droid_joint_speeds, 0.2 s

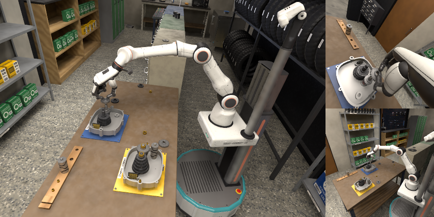R joints 8 34 68 10 51 -50, 825 -27 171, 4 2 -100, 96 29 4, 7, tips 24 44 156, 26 83 158, 9 64 90, -14 61 80, -31 59 72. Torso joints 461. Base. Camera 703 1017 839, -18 -80 -57, -98 15 10

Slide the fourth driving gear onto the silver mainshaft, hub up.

[0.00, 0.01, -0.01, 0.00, 0.00, 0.01, 1.00, 0.000, 0.000, 0.000, 0.000, 0.000, 0.000, 0.000, 0.000, 0.000, 0.000, 0.000, 0.000, 0.000, 0.000, 0.000, 0.000, 0.000, 0.000, 0.00]
